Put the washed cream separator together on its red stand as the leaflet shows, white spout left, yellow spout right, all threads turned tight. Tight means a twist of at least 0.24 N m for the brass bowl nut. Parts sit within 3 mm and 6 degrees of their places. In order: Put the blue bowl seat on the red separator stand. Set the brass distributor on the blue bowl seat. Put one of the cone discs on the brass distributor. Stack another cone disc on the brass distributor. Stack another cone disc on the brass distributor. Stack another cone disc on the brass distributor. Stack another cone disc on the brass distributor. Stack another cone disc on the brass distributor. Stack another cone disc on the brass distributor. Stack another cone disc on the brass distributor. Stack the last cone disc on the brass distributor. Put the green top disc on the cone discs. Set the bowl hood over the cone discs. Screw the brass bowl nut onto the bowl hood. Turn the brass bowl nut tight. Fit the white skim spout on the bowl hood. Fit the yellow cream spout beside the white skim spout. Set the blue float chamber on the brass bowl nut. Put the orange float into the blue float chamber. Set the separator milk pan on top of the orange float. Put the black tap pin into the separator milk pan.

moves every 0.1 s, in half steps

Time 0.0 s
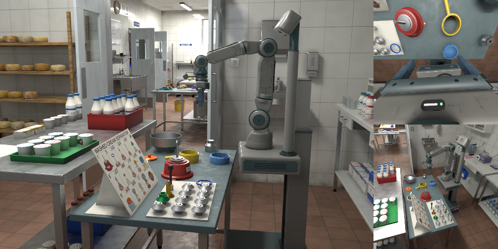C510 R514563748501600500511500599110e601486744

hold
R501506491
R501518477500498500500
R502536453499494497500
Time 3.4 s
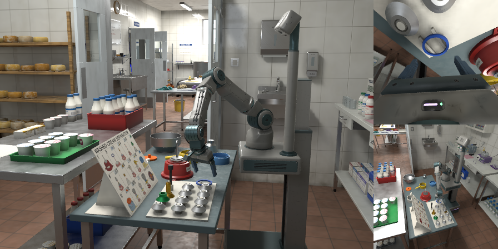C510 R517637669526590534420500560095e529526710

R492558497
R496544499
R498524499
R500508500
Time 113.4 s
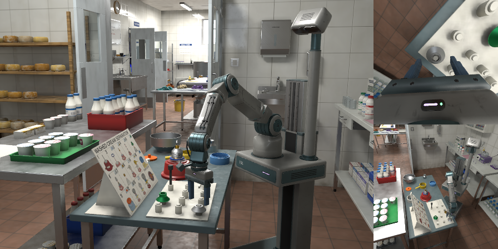C510 R505638585500600501434499575074e538530652

R500554500
R499540502
R500524500
hold
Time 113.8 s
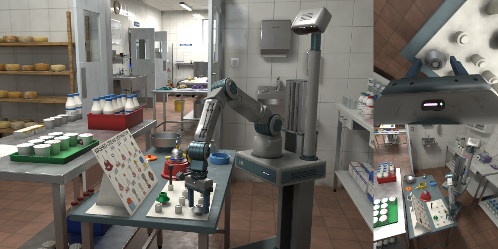C510 R505646585500600501434499575074e536535650

hold
hold
R499500502498500499480
hold
hold
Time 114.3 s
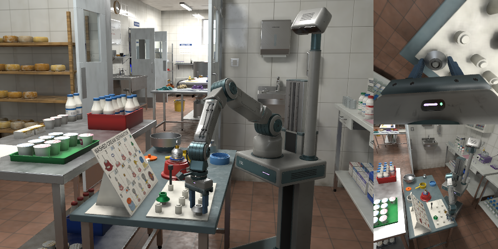C510 R505646586501600501434500575057e536535650

hold
hold
R500498500500500500496
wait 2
R500500500
hold
R500490500
R500470500
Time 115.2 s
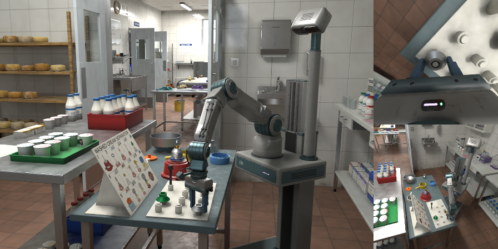C510 R505645585501600501434500575057e536534650

R498450506
R497440519e506462530
R491440547e503450547
R484444578e502440563
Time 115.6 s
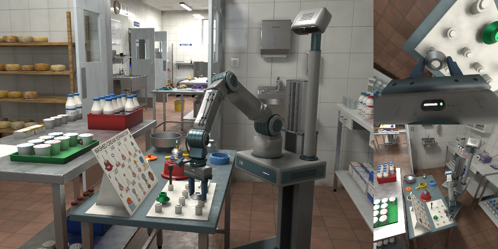C510 R504633591501600500434500575057e537527656

R480452599e504438574
R478460610e506442578
R479466613e508448579
R479466613e512450577
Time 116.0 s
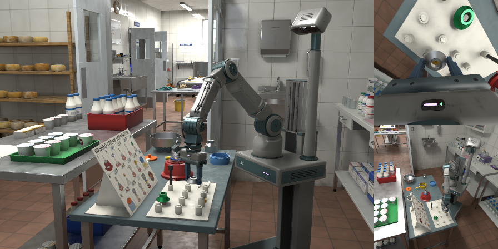C510 R500626610501600500434500575057e539515671

R479468613e516454575
R478466614e519458573
R478466614e522462572
R477466612e524464569
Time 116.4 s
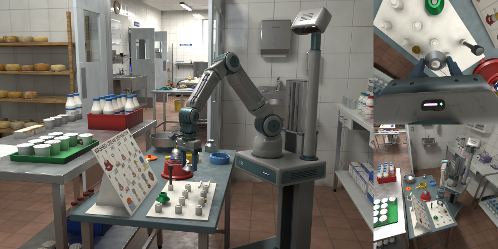C510 R496618635501600500434501575057e543506686

R477468612e527468565
R479468613e529470562
R479466613
R479466613
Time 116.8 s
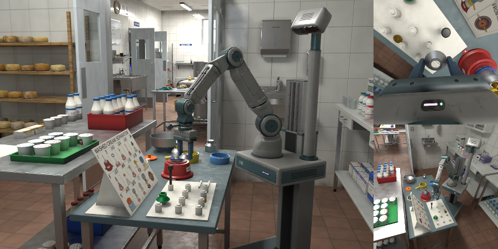C510 R492611658501600500434501575057e548500698

R477466612
R479466613
R479466613
R479468613
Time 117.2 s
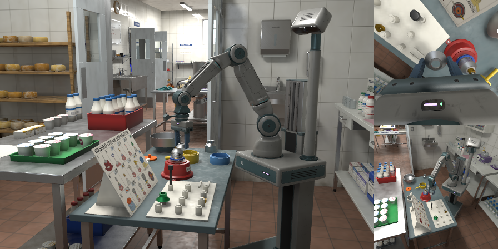C510 R488605680501600499434501575057e555496708

R476468613
R476470613
R479480608
R481496598
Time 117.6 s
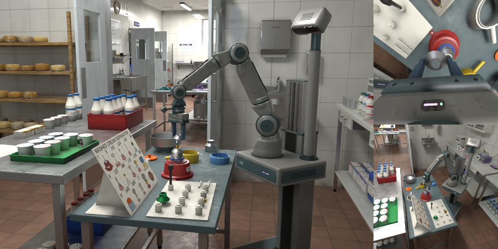C510 R484600703501600499434501575057e559495714

R486514577e488510533
R490532548
R495536523
R498526506
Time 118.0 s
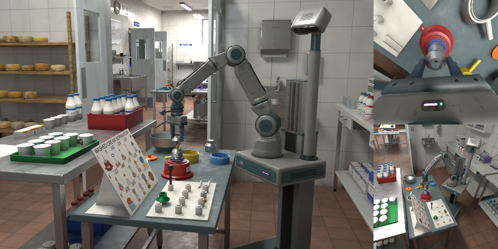C510 R483605712502600499434501575057e556497720

R499512502
hold
hold
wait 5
R502520501501500498500
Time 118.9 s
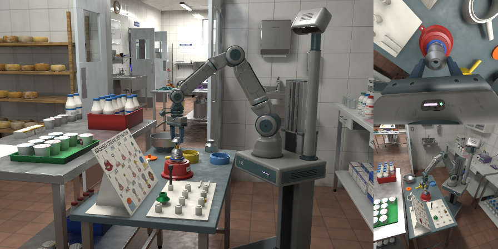C510 R483606712501600500434501575057e555497720

R502538501
R500546500
R500538500
R503530499
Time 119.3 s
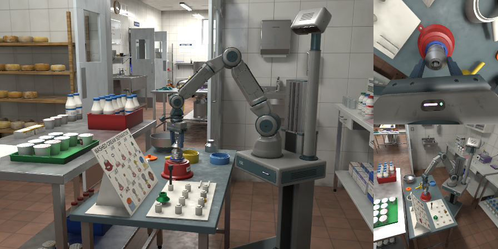C510 R483614712502600500434501575057e551500720

R500526500
R500520500
R500516500
hold
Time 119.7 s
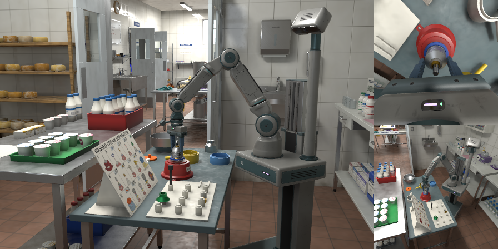C510 R483618712502600500434501575057e549501721

hold
hold
hold
R500502500500500500517
hold
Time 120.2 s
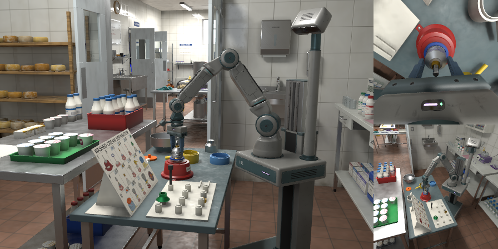C510 R483619712502600500434501575073e548501721

hold
hold
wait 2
R500478500
R501456498
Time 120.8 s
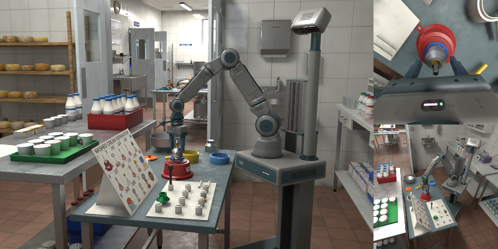C510 R483618712502600500434501575074e549501721

R498442492
R497448479
R492464450
R492484418
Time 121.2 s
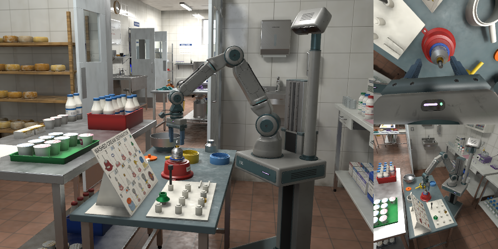C510 R482607705502600500434501575074e553498718

R486502393
R486514383
R485520380
R486522379
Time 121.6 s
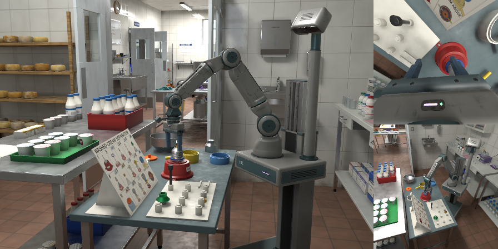C510 R479610682502600501434501575074e547501710

R485522380e458528455
R485520380499500502500e458532451
R485520380e460534448
R485520380
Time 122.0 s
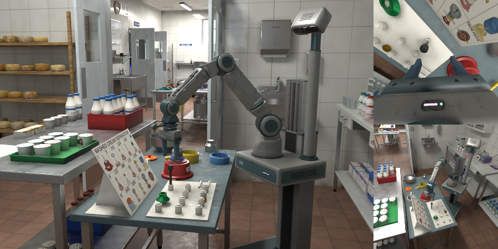C510 R476614661502600501434501575074e539507700

R486520379
R485520380
R485522380
R485522380499500502500
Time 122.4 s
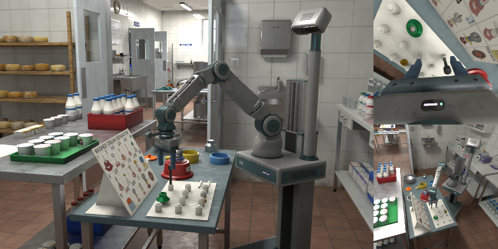C510 R472619634502600501434500575074e531516686

R487524381
R488526387
R489534411
R492538440
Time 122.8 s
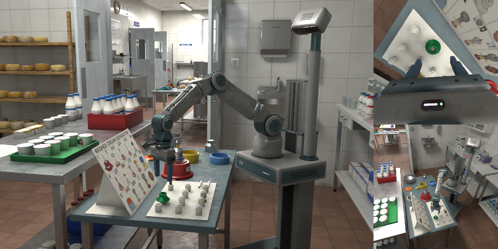C510 R470624615501600501434500575074e527528672

R496532473
R498520492
hold
hold
